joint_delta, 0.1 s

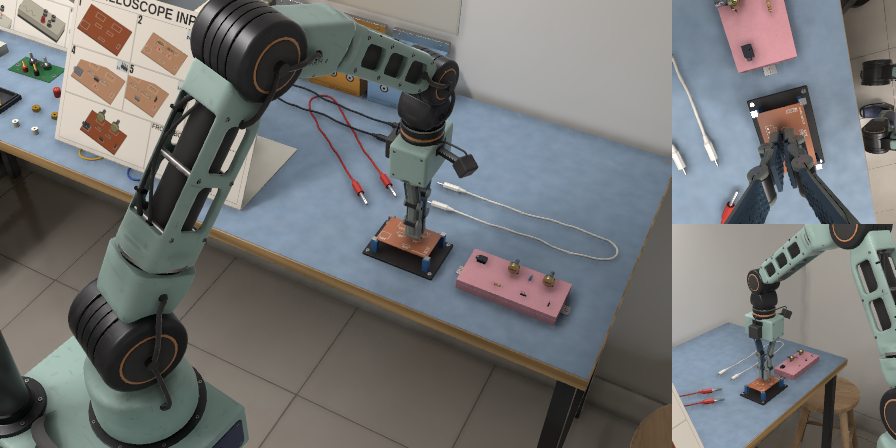R joints 17 28 8 99 -5 54 -104, 521 -92 840, 0 -1 -100, -99 -13 0, 3. Torso joints 222. Base. Camera -314 -563 1752, 58 43 -69, 60 -80 -1

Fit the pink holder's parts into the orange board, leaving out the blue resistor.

R501497500504500498499497 B500500500
